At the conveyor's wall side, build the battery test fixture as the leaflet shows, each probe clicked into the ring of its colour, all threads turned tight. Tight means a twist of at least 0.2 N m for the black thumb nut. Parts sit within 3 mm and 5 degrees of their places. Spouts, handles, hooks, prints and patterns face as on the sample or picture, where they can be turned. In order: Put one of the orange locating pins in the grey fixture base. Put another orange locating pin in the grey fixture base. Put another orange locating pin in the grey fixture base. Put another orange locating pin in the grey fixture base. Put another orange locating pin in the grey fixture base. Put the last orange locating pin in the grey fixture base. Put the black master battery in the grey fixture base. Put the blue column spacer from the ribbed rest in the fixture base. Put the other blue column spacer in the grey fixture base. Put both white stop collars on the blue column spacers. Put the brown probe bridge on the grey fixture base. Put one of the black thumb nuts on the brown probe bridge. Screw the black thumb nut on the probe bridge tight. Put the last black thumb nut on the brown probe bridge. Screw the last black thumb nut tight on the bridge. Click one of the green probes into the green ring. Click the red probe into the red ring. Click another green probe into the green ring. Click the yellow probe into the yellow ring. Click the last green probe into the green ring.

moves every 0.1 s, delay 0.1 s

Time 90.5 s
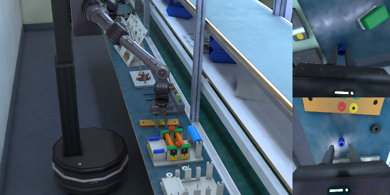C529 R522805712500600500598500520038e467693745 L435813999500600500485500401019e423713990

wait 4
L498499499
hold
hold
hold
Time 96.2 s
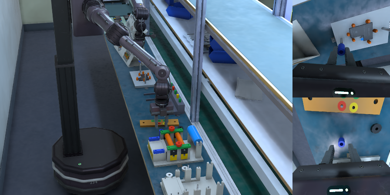C529 R522805712500600500598500520038e466693744 L492790892500600500485500401019e476691958

L499508501
L499508501
L499505501
hold
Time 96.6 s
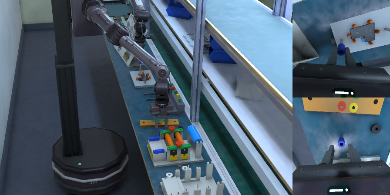C529 R522805712500600500598500520038e466693744 L492794892500600500485500401019e476693957

hold
L499510500
L499520500
L498526501
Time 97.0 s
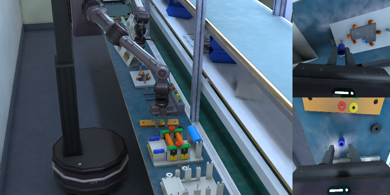C529 R521805712500600500598500520038e466693744 L492797892500600500485500401019e476694957

L499527501
L499523501
L499516501
L498508501
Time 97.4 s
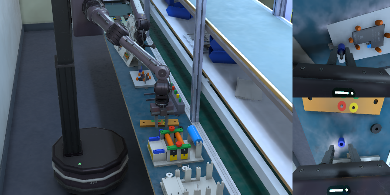C529 R522805712500600500598500520038e466693744 L492808892500600500485500401019e476701955

hold
hold
hold
L498501501500500500510
hold
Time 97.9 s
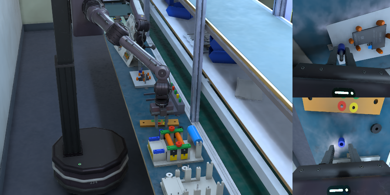C529 R522805712500600500598500520038e466693744 L492809892500600500485500401019e476702955

hold
hold
hold
hold
R498505501
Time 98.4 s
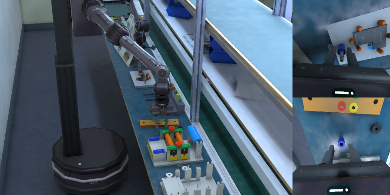C529 R522805712500600500598500520038e466693744 L492809892500600500485500401029e476702955

R498512501
R499515501
R499514501500500500462 L500500501
R499510501
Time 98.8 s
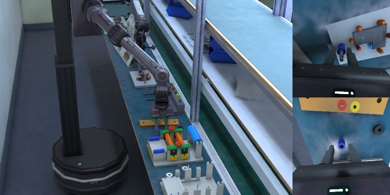C529 R521810712500600500598500520038e469696746 L492809892500600500485500401029e476702955

R499504501
R498501501
hold
hold
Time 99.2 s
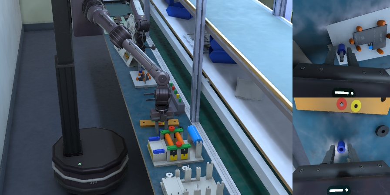C529 R522813712500600500598500520026e470698747 L492809892500600500485500401029e476702955

hold
R499498501
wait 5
R498498502
hold
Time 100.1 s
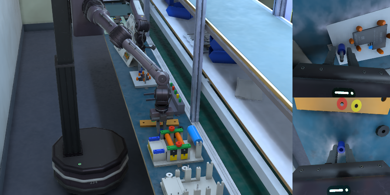C529 R522813712500600500598500520019e470698747 L492809892500600500485500401029e476702955

R498498502
hold
hold
R499484505 L499490500
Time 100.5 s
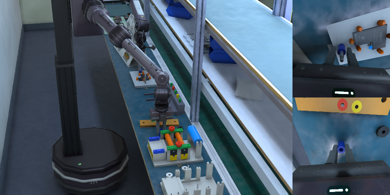C529 R521813712500600500598500520019e470697747 L492809892500600500485500401029e476702955

R498471511 L499479500
R494469526 L499473501
R491475542 L497472503
R491482551 L495468510e497479510
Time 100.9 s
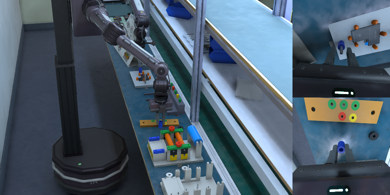C529 R520803720500600500598500520019e462692742 L492800892500600500485500401029e476698956

R491489555 L491466520
R491492557 L486470531
R491492557 L481477539
R490492556 L479481544
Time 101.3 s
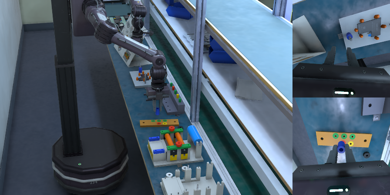C529 R517798744500600500598500520019e454689739 L487787902500600500485500401029e471689966

R490492555 L478484545
R490492555 L478489545
R491492555 L478494546
R491493556 L478497547
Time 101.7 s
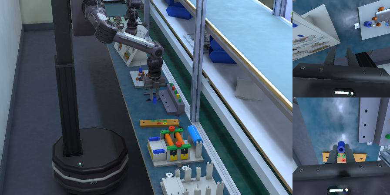C529 R513794769500600500598500520019e454689739 L478781922501600500485500401029e453685983

R491493556e525500508 L478499547e446497523
R491492555e529499512 L478501547
R491491555e531500514 L478501547
R490493555e535502519 L478501547
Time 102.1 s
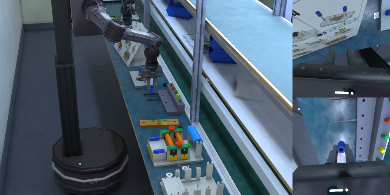C529 R509791793500600500598500520019e464689743 L469781943500600500485500401029e428684994

R490493555e538501523 L478501545
R491492555e539501527 L482501537
R491492555e540501533 L486500527
R491493555 L493499514
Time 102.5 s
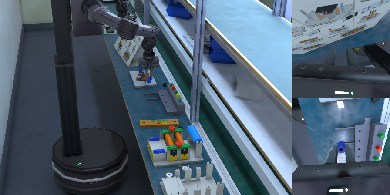C529 R505788817500600500598500520019e479690752 L461781960500600499485499401029e402688996

R492493555 L498500504
R491494554
R491496552e531497549 L499499499
R493502540e523494542
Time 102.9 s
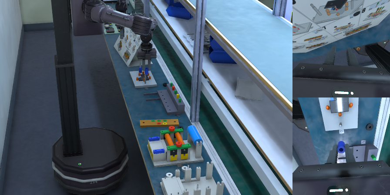C529 R502786842500600500598501520019e496691771 L460781963500600500485500401029e398688996

R495507526e514498530
R497507512
hold
hold
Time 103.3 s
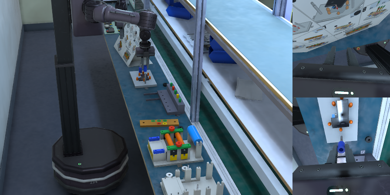C529 R500788852500600500598500520019e503690785 L460781963500600500485500401029e398689996

hold
hold
hold
R500500499
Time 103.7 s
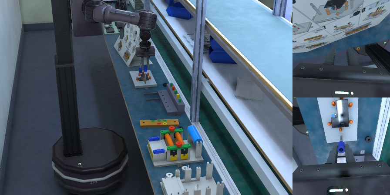C529 R500788852500600500598500520019e503690784 L460781963500600500485500401029e398689996

R500500498 L500499498
R500500497
hold
R499500499
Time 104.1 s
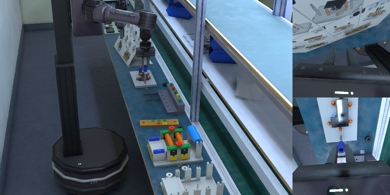C529 R501788852500600500598500520019e503690784 L460781963500600500485500401029e398689996

hold
R499501499
R499503498
R499505498
R499507499
